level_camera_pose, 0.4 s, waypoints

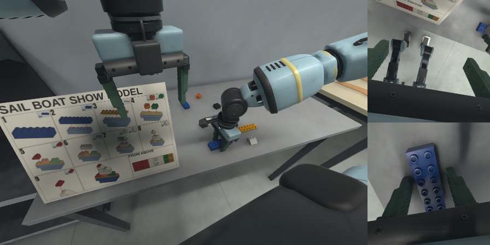R 150 425 306, 0 100 1, -35 0 94, 50. L -60 147 204, 0 100 0, 92 0 39, 110. Base. Head -23 45. Camera 439, 0 70 71, 100 0 0
R537606327500600501465500594050 L485537301500600500592500539110 B500500500 E500500

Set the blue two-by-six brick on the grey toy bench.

R537606327500600501465500594000
